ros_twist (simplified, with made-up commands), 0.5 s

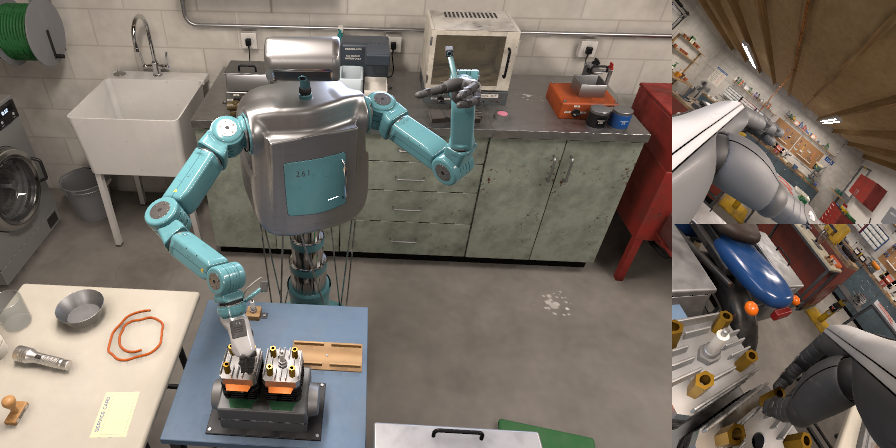R 607 -342 988, 0 0 -100, 100 -8 0, 4, tips 15 33 125, 16 59 126, 6 45 69. L 512 152 1552, 27 -96 5, -92 -28 -27, 96, tips 15 12 123, 21 -106 124, 4 -106 125. Base. Camera 1383 -418 2015, -73 28 -62, 36 93 0

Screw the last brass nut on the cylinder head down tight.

right_twist: {linear: {x: 0.000, y: 0.000, z: 0.000}, angular: {x: 0.00, y: 0.00, z: 0.00}}
right_gripper: {position: 0.003}
right_thumb: {thumb_x: -0.025, thumb_y: 0.003, thumb_z: -0.001}
right_index: {index_x: 0.021, index_y: -0.002, index_z: -0.001}
right_middle: {middle_x: 0.000, middle_y: 0.000, middle_z: 0.000}
left_twist: {linear: {x: 0.000, y: 0.000, z: 0.000}, angular: {x: 0.00, y: 0.00, z: 0.00}}
left_gripper: {position: 0.096}
left_thumb: {thumb_x: 0.000, thumb_y: 0.000, thumb_z: 0.000}
left_index: {index_x: 0.000, index_y: 0.000, index_z: 0.000}
left_middle: {middle_x: 0.000, middle_y: 0.000, middle_z: 0.000}
cmd_vel: {linear: {x: 0.000, y: 0.000}, angular: {z: 0.000}}
